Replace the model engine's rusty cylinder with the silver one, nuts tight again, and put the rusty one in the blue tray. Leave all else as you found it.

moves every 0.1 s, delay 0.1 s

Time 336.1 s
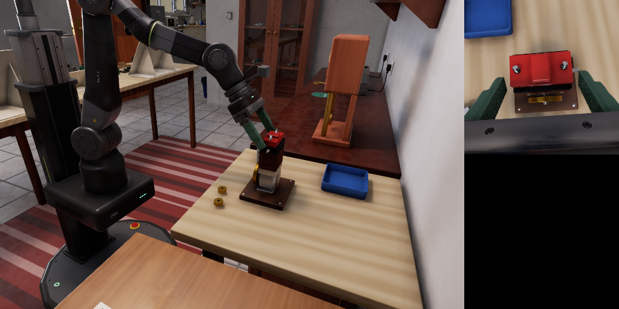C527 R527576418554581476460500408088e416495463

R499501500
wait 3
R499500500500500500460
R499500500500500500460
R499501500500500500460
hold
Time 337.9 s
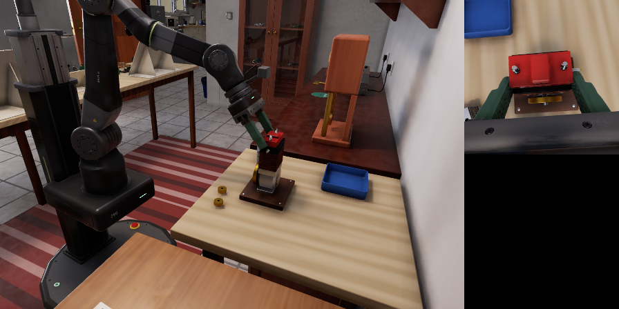C527 R527577418554581477460500408070e416495463

R499473500
R499470500
R499468500
R498469496
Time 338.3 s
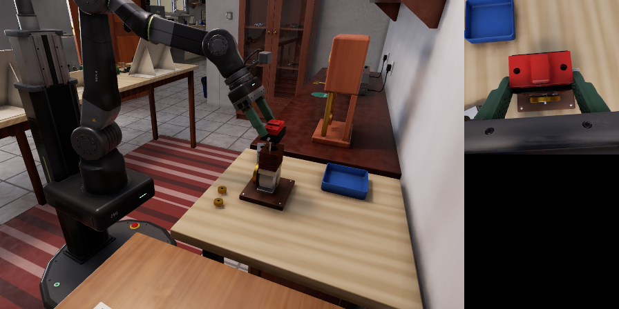C527 R527567418554581477460500408070e413494464

R494475481
R491484465
R488496454
R486507450
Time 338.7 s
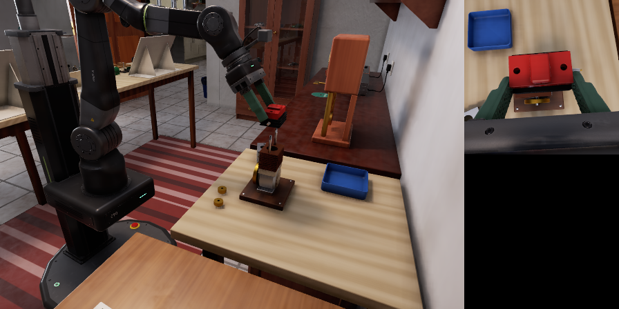C527 R524556411554581477461500408070e410494463

R487520452
R488530457
R490540465
R492545472
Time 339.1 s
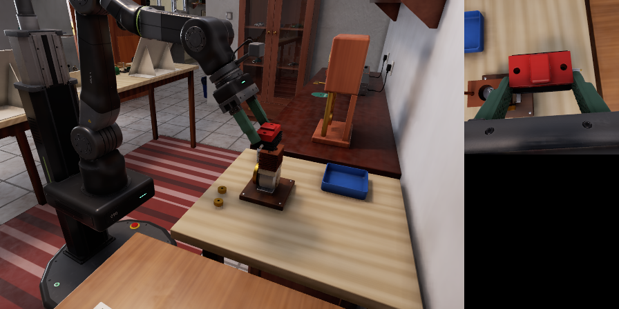C527 R519564391554581477461500408070e414495457

R494550480
R495552485
R496553491
R497552494
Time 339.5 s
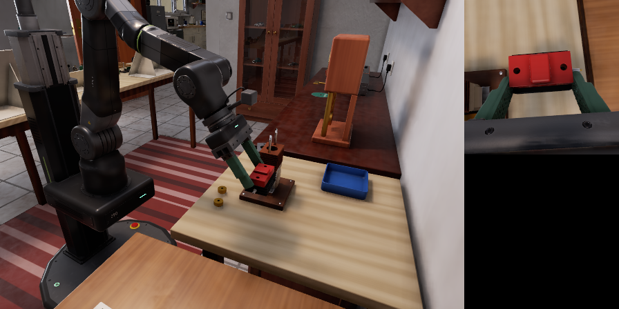C527 R516584381554581477461500408070e422498450

R498546497
R499538499
R499526501
R499517501
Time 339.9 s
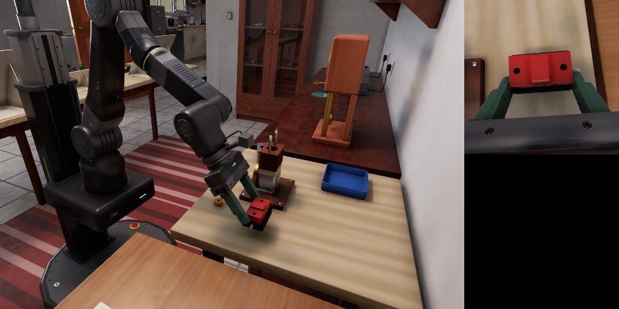C527 R516604379554581477460500408070e430502444

R499512501
R499510501
hold
R499501500500500499500
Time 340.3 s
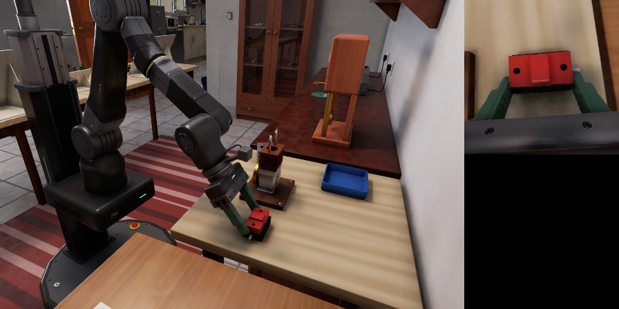C527 R516610379554581477460500408070e433504442

hold
hold
R500501501500500500514
hold
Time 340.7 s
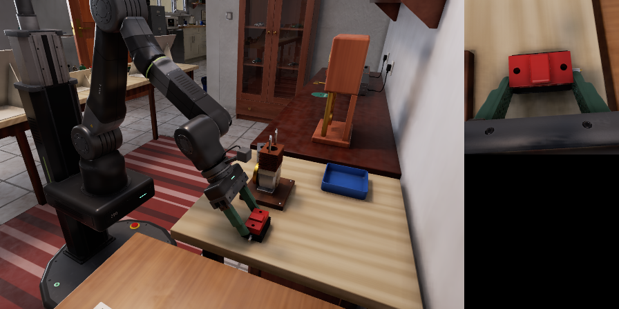C527 R516611379555580476460500408070e433504442

hold
hold
hold
hold
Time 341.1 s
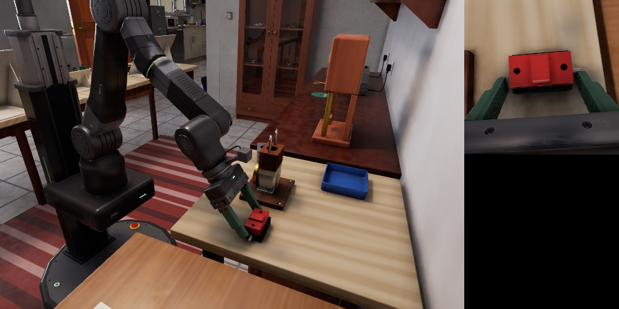C527 R516611379555580477460500408084e434504442

hold
R499501500
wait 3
R495493502
R490485505
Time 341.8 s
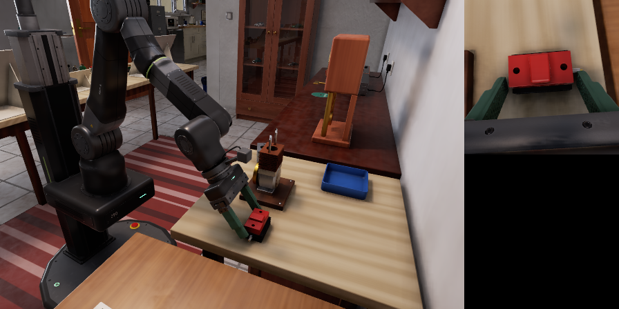C527 R515611379555580477460500408084e434504442

R485477507
R484471509
R486463513
R488458519500500499503
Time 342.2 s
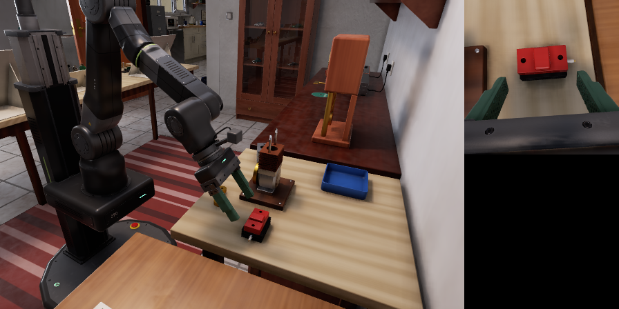C527 R510600382555580476460500408084e425499447

R494457527
R499460533499500499504
R506465539
R510471543
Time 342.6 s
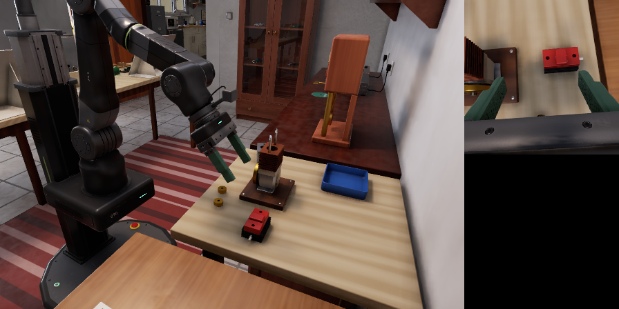C527 R508582394556579476460500408088e412494457

R515478546
R518485546500499499500
R522497542
R525510535
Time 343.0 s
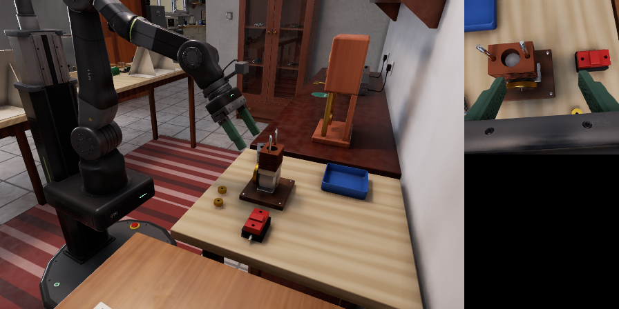C527 R516573413556579475461500408088e406493464

R525522517500500499500
R523528501
R517525493
R512518494
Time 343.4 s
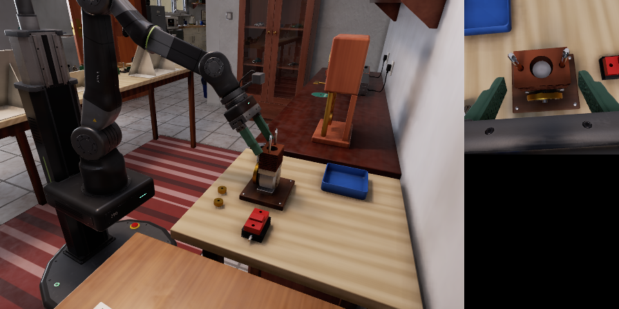C527 R526582419557579475460500408088e415495463

R508512496
R506509498
R503506499
hold
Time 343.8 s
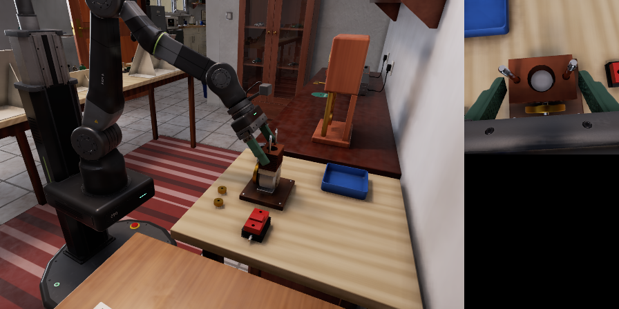C527 R530587417557579475461500408088e422496462

hold
R499500500500500500460
R499500500500500500460
R499501500500500500460
hold
R499501500500500500460
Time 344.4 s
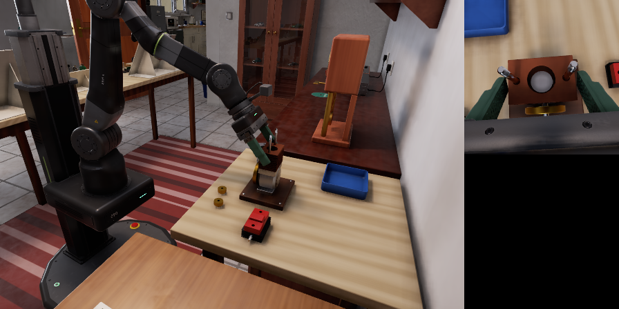C527 R530587417557579475461500408073e422497462

R499501500500500500490
R499501500500500500490
R499501500500500500490
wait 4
R499492500
R499482500
R499470500
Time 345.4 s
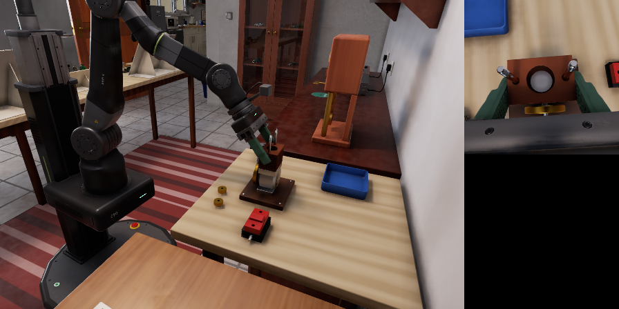C527 R530586417557579476461500408070e422496462

R499463500
R499460500
R499460500
R499461501
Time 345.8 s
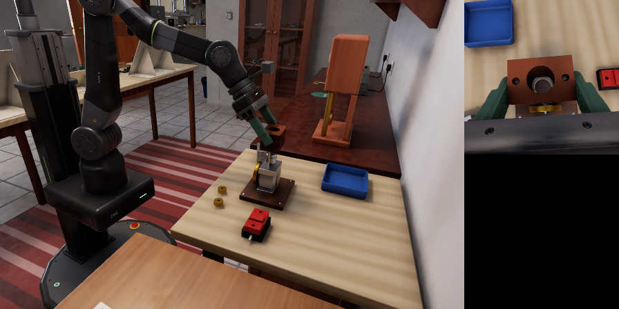C527 R530571417557579476461500408070e416495463

R501462501
R509470502
R519480504
R534497508
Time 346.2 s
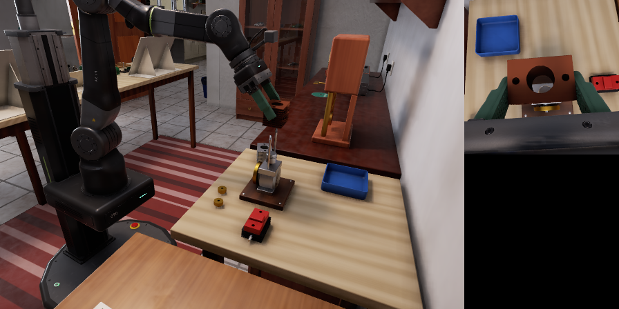C527 R531556417557579476461500408070e413494464

R545512510
R549523511
R548525511
R546527511
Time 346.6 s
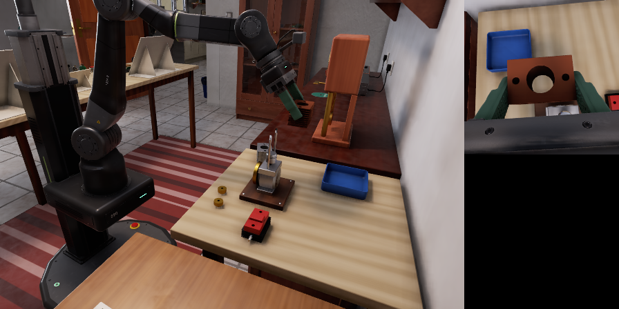C527 R549559421556579475460500408070e429499463

R544530510
R543532510
R542534510
R539537509
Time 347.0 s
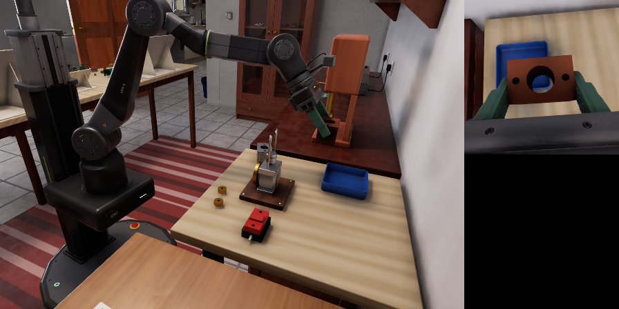C527 R569572425556579475461500408070e448508463

R535540508
R527539506
R518536504
R509527502
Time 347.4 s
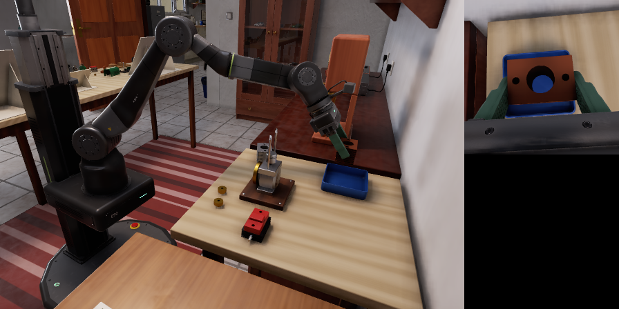C527 R584588428556579475460500408070e464520463

R503519501
R500509500
hold
hold
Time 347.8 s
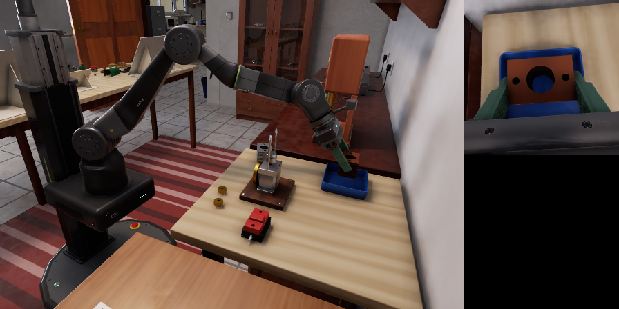C527 R587597428557579475461500408070e469524463

hold
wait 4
R498499499
hold
hold
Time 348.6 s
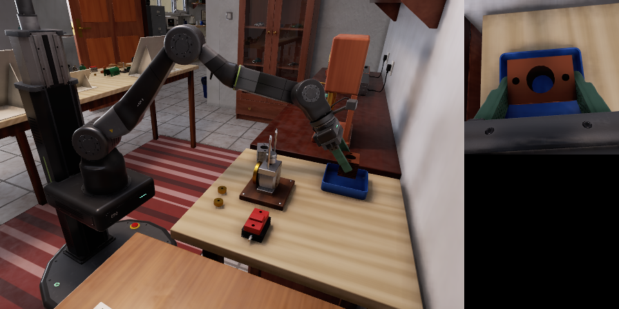C527 R587597428557579475461500408070e469524463

hold
R499508501
R498516503
R498520502
R498518501
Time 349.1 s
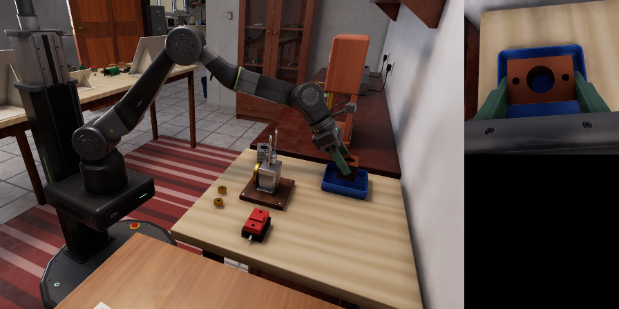C527 R587601429557579475460500408070e469525463

R499515500
R499511500
hold
R498501500
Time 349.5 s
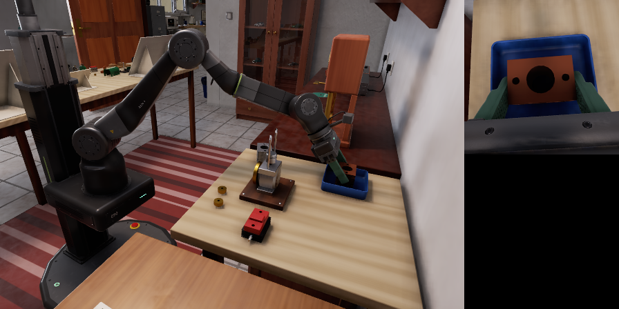C527 R587607429557579475461500408070e471527463

hold
hold
R499501499500500500514
R499501499500500500511
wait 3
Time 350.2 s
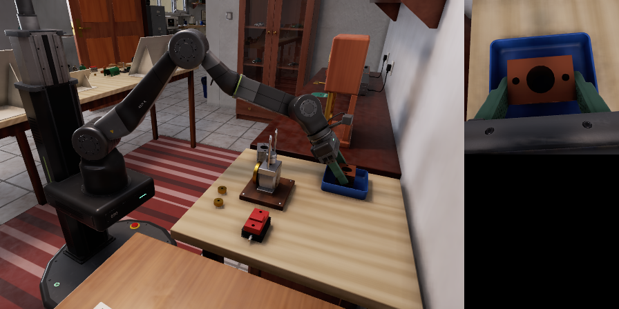C527 R587608429557579475461500408076e471527463

hold
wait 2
R494493502
R489486504
R484479506
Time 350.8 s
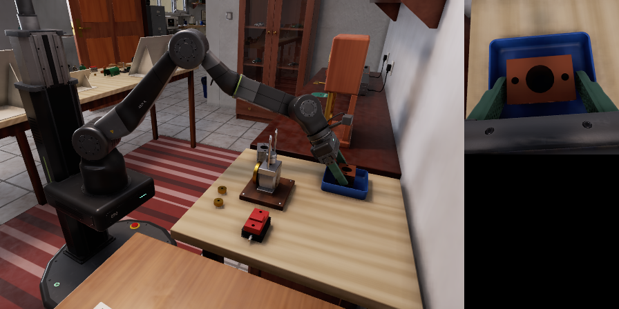C527 R586607429557579475461500408081e471526463

R480477508500499500503
R474474511500497500500
R468475514501495500506
R461479517501494501500
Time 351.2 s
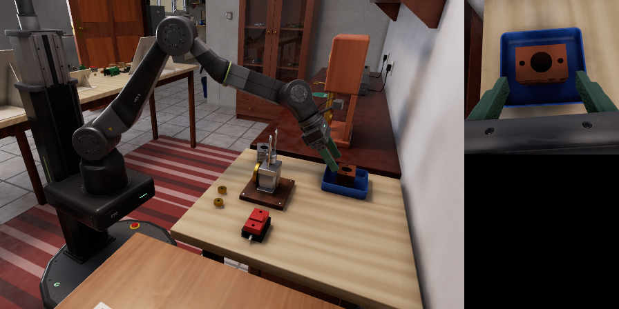C527 R578597433557578476462500407081e461518465

R456483519500494501504
R454486521500493501500
R453489523500493501503
R453493523501493502500
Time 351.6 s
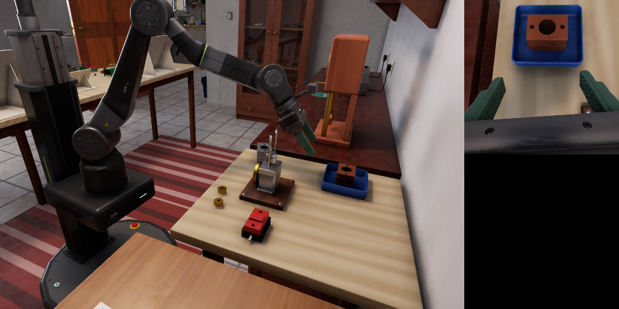C527 R561589442559579482471500404091e444506468

R453495523501493502500
R453497524500493502500
R452499524500493501500
R453503525501493501500
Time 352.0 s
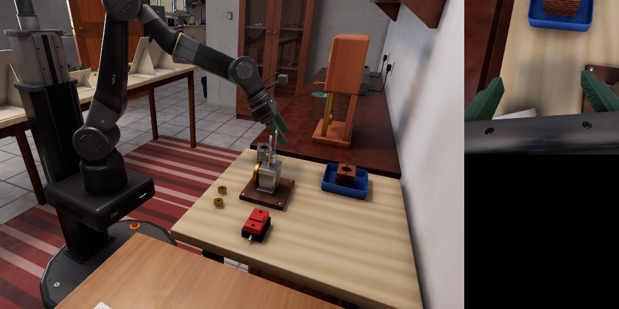C527 R541586452559580489481500402094e426498470

R455506524501494502503
R463512522500494502500
R473516519500495501500
R487518512500496501500
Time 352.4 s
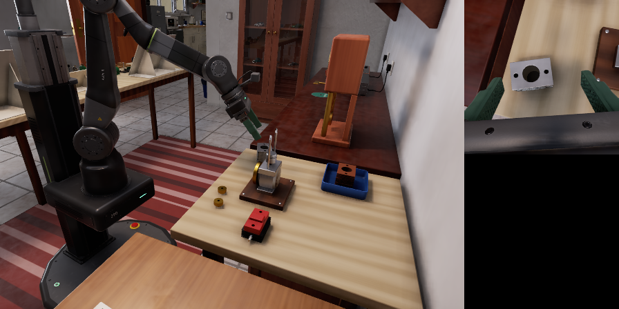C527 R523589463558581494491500400094e411494471

R498515506
R502510502
R500504501500499500500
hold
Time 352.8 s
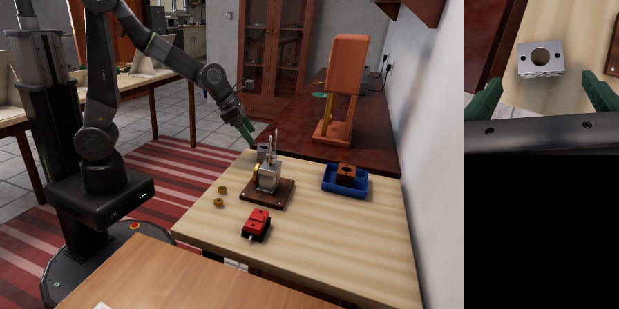C527 R521594466558582496494500400097e413494471

hold
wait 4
R501501500
hold
hold
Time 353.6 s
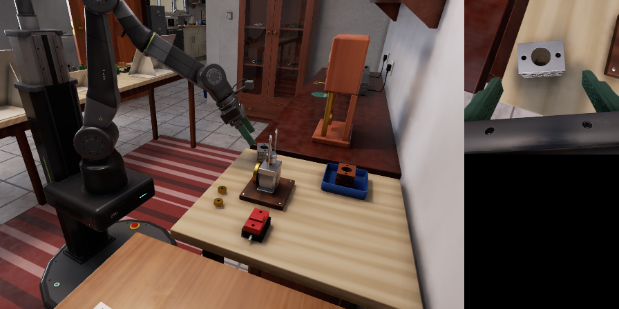C527 R521594466558581497495500400097e413494471

hold
R505508499501501500500
R511515499501501500493
R516522499
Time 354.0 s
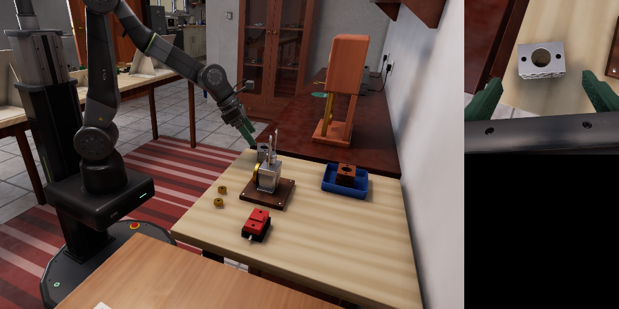C527 R522595466558581497495500400097e414494472

R518525499500500500489
R515523499
R511518500
R508512500
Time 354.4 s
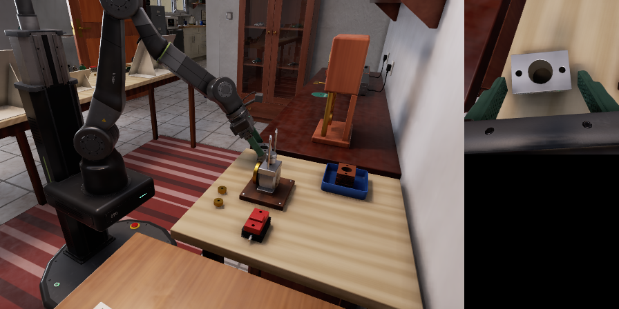C527 R529605466557582497494500400086e426498473

R506510500
hold
R500503500
hold
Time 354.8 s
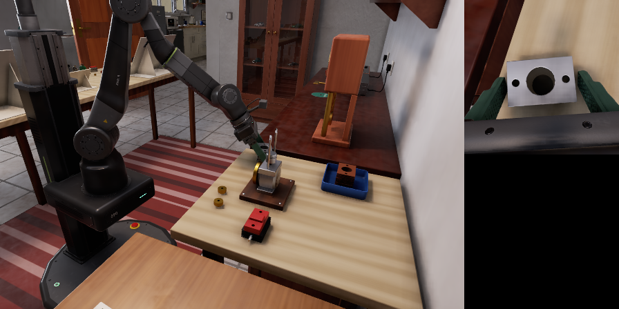C527 R532609466558582497494501400086e431500473

R499501500500500500460
R499500500500500500460
R499500500500500500460
hold
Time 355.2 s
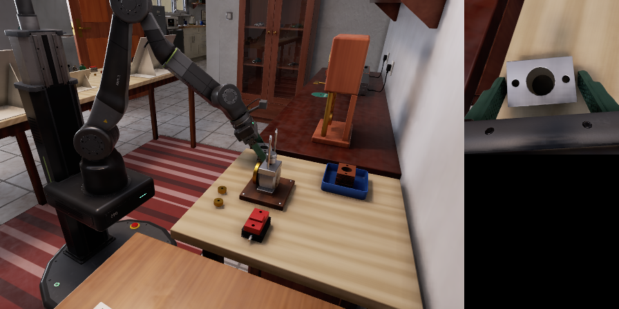C527 R532609466558582497494501400086e431500473

hold
R499501500500500500460
R499501500500500500490
R499501500500500500490
R499501500500500500490
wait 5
R499492499
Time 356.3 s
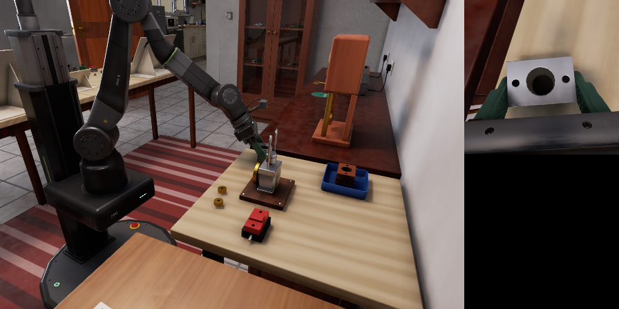C527 R532609466557582497494501400070e431500473

R499481499500501500500
R499466498500504499500
R499455496500505499500
R498448492500506500500
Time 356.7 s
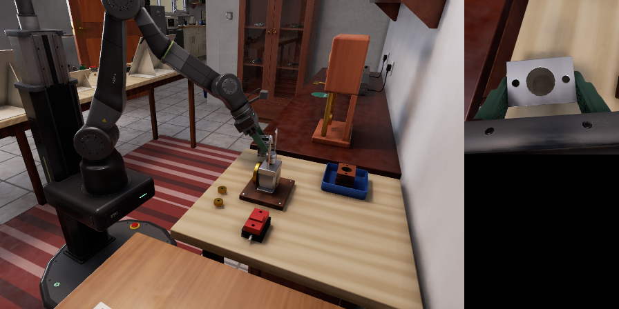C527 R532599465557582495491500400070e426498473

R499446488500507500500
R499447482500507500500
R499449476500507500500
R499452468500507499500
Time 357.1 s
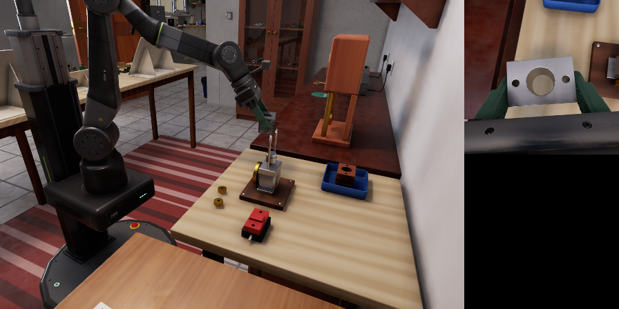C527 R531576459556582490481501402070e414494471

R500457462500507499500
R499466455500507500500
R499474450499508500500
R499484446499508500500
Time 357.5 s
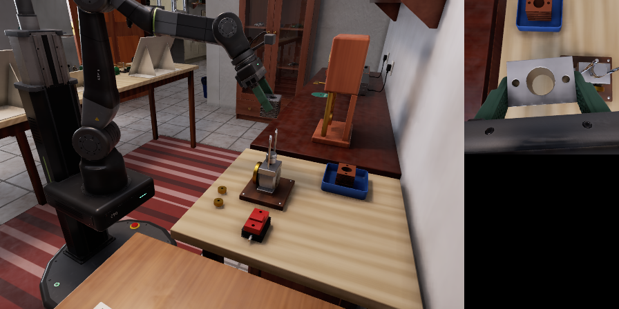C527 R531559442555582484471501404070e410493468

R499493445500507500500
R499504451500506500500
R499511461500505499500
R499514479499503499500
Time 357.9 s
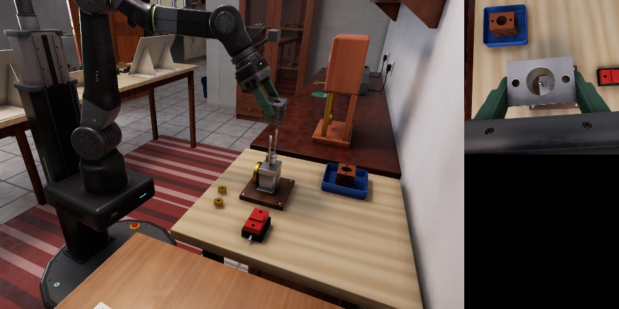C527 R530558420553582479462501407070e413494464

R499514493499502500500
R499509500
hold
hold
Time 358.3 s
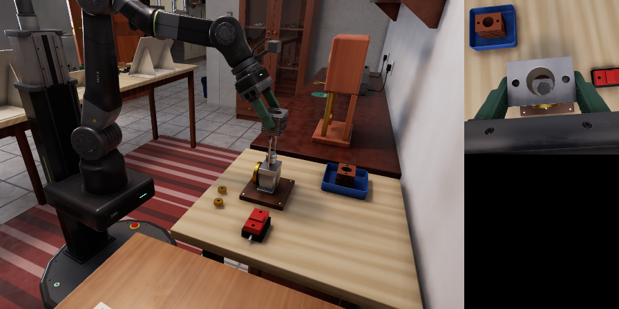C527 R530562417553582477460500408070e416495463

hold
hold
hold
R498500501
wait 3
R499500500
R499502500
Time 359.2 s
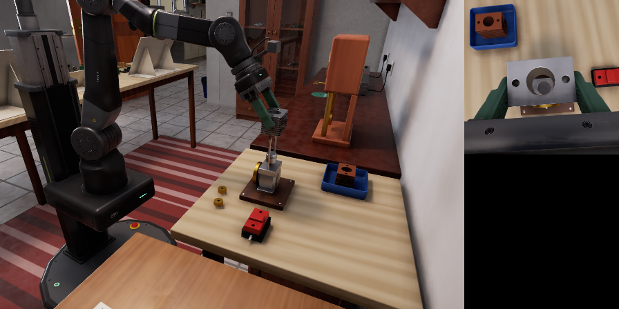C527 R530562417553582477460501408070e415495463

R499503500
R499505500
R499505500
R499505500
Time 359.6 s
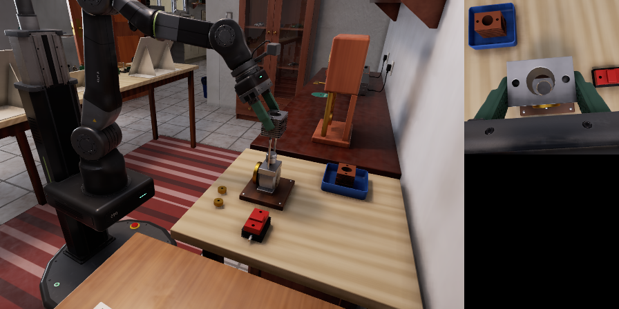C527 R530564417553582477460501408070e416495463

R499504500
R499505501
R499505501
R499505500
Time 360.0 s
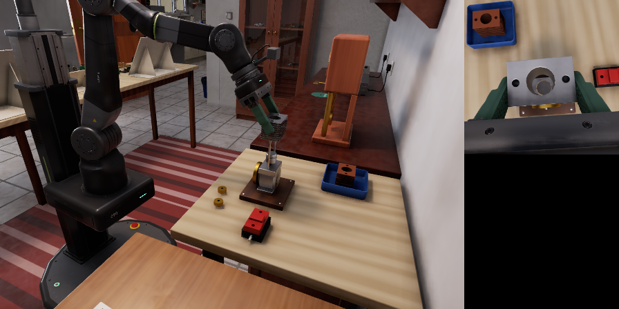C527 R530566417553582477460501408070e416495463

R498504500
hold
hold
hold
R499507500
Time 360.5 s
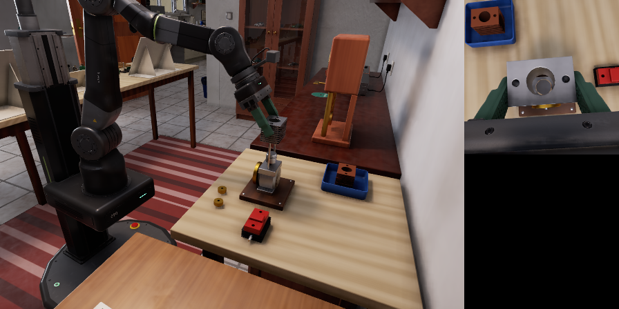C527 R530568417553582477460501408070e417495463

R499515500
R499521500
R499524500
R499525500
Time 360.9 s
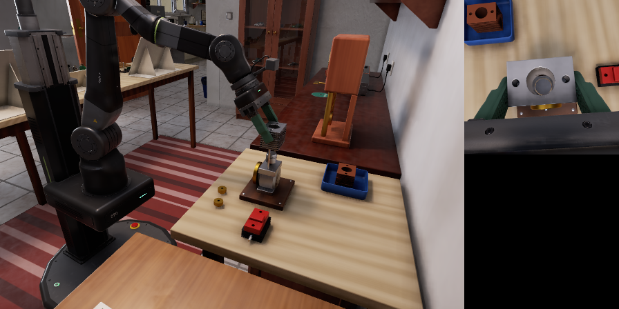C527 R530573417553582477460501408070e418495462

R499525500
R499521501
R499516501
R499510500
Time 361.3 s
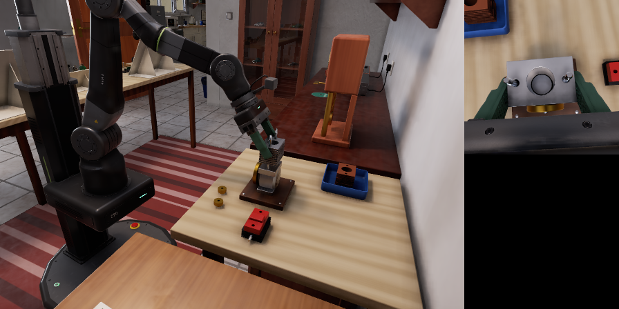C527 R530583417553582477460501408070e422497462

R499507500
R498504500
hold
hold
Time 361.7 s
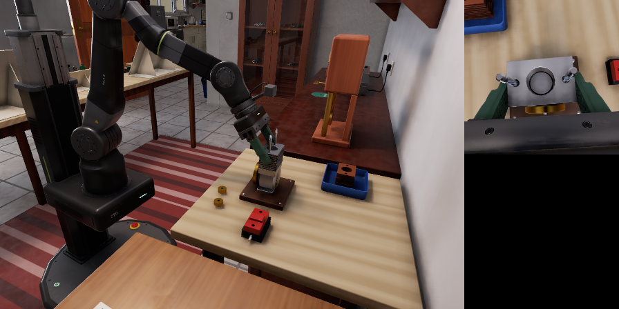C527 R530587417553582477460500408070e424497461

hold
R499501500500499500515
hold
R499501500500500500500
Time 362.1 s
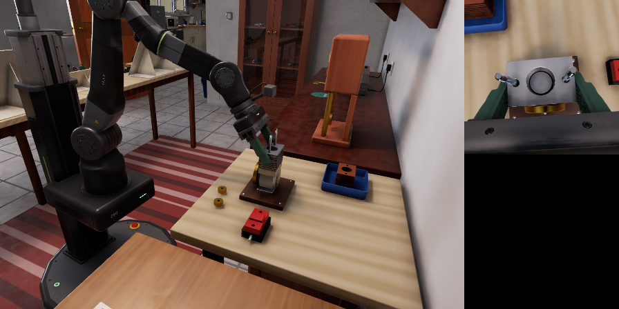C527 R530587417553582478461501408070e424497461

hold
hold
hold
R495494502
R490486504
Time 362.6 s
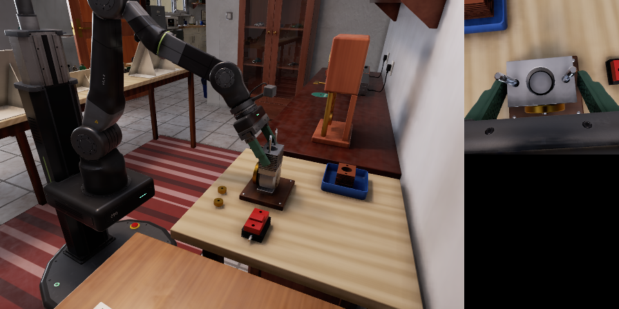C527 R530587417553582478460501408085e424497461

R485479506
R482476504500500500503
R477478493
R474483479500500499507
